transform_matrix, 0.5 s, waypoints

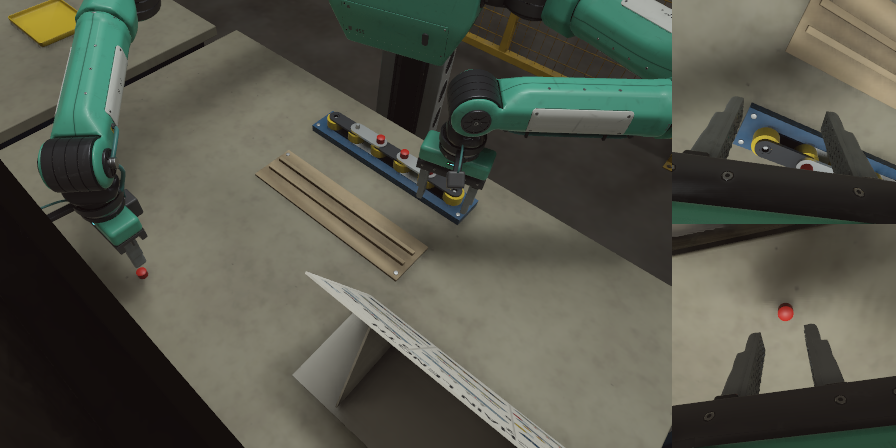R 778 -204 77, 0 0 -100, -29 -96 0, 36. L 458 233 112, -1 -1 -100, 0 -100 1, 70. Base. Camera 1029 284 742, -55 -25 -80, -44 90 2
right matrix: 0.958 -0.287 -0.005 0.778 -0.287 -0.958 -0.002 -0.204 -0.004 0.003 -1.000 0.077; gripper: 0.036
left matrix: 1.000 0.001 -0.009 0.458 0.001 -1.000 -0.005 0.233 -0.009 0.005 -1.000 0.112; gripper: 0.070
base: 0.000 0.000 0.000

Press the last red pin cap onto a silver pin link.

right matrix: 0.963 -0.268 0.001 0.779 -0.268 -0.963 -0.010 -0.204 0.004 0.009 -1.000 0.051
left matrix: 1.000 0.008 0.000 0.458 0.008 -1.000 -0.009 0.233 0.000 0.009 -1.000 0.112
base: 0.000 0.000 0.001
